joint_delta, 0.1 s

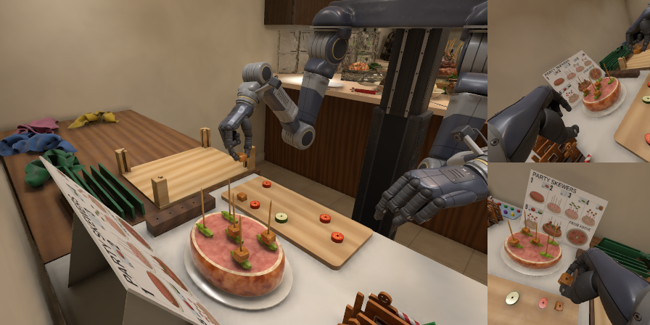R joints 14 21 -6 113 16 -96 14, 490 -188 182, 3 30 -95, 99 -12 -1, 9, tips 15 30 125, 16 64 125, 7 44 66, -10 41 59, -22 41 53. L joints 6 19 26 105 51 -92 -44, 495 210 193, 27 -40 -88, -78 44 -44, 18, tips 15 -23 125, 16 -70 126, 6 -44 74, -10 -40 66, -22 -39 59. Torso joints 619. Base. Camera 965 328 489, -62 -66 -43, -73 68 1

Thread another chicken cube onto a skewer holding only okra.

R468598490413512496521491t501506499i501494498m500500500r500500500l500500500 L500500500500500500500501t500499500i500500500m500500500r500500500l500500500 B500500500
